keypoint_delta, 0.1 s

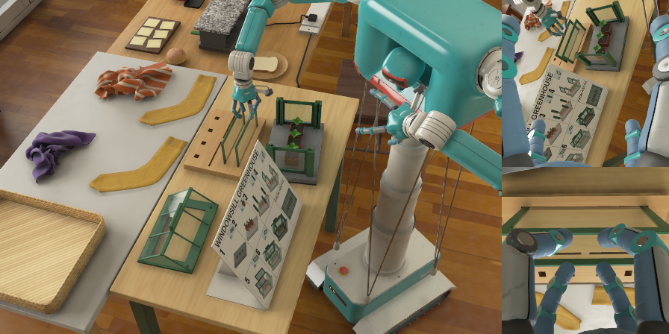R -62 1382 1541, 4 100 -2, -89 2 -45, 35, tips 0 -24 123, 24 0 123, 0 24 124, -24 0 123. L 303 1046 1135, -37 51 78, 86 -13 49, 126, tips 0 73 123, 73 0 123, 0 -73 123, -73 0 123. Base. Camera 1564, -2 73 68, 100 3 0

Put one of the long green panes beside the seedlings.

R499502500496501497505501501t500504500i497500501m500495500r505500500 L500500500 B500500500
